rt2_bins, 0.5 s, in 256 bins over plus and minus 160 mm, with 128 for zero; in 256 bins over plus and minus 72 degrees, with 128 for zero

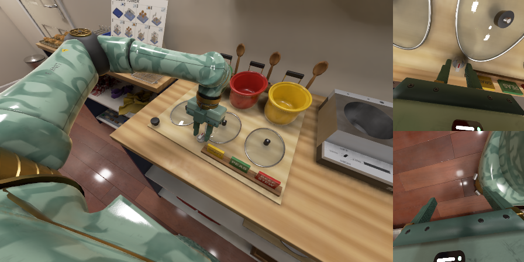R 83 -323 363, -26 0 -97, -1 100 0, 110. L 448 174 885, -20 1 -98, -7 -100 0, 34. Base. Head 30 50. Camera 179 38 1263, 56 32 -77, 50 -87 0

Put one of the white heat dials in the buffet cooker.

0 128 128 128 128 128 128 0 128 128 128 128 128 128 240 128 128 128 128 128
